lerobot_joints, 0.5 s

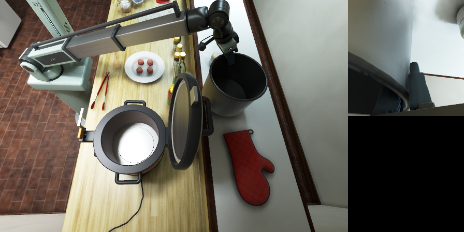R joints -77 116 286 286 4 -84 -28, 274 1054 162, 5 52 -85, -96 -21 -19, 14. Camera 765 759 680, -39 8 -92, 2 100 8
{"j1.pos": -77.3, "j2.pos": 116.0, "j3.pos": 285.9, "j4.pos": 285.9, "j5.pos": 3.6, "j6.pos": -84.4, "j7.pos": -27.7, "grip.pos": 15}

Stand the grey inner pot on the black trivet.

{"j1.pos": -77.4, "j2.pos": 115.5, "j3.pos": 282.8, "j4.pos": 282.8, "j5.pos": 2.6, "j6.pos": -83.6, "j7.pos": -28.0, "grip.pos": 0}
